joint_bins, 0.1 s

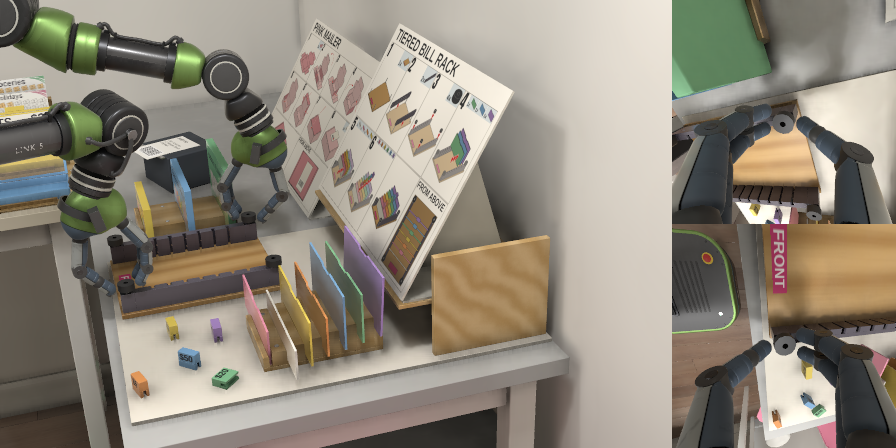R joints -28 -1 86 11 -110 25, 389 -48 68, 22 2 -97, 97 9 22, 27, tips 0 -23 146, 12 22 147, -12 22 146. L joints -9 27 48 8 -48 163, 614 128 66, -21 9 -97, 90 -37 -22, 27, tips 0 23 145, 12 -22 147, -12 -22 147. Torso joints 805. Base. Camera 352 -1324 691, 25 88 -41, 95 -29 -5

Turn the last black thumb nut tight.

128 128 128 128 128 128 59 128 128 128 128 128 128 128 128 128 128 128 128 128 128 128 58 128 128 128 128 128 128 128 128 128 128 128 128 128
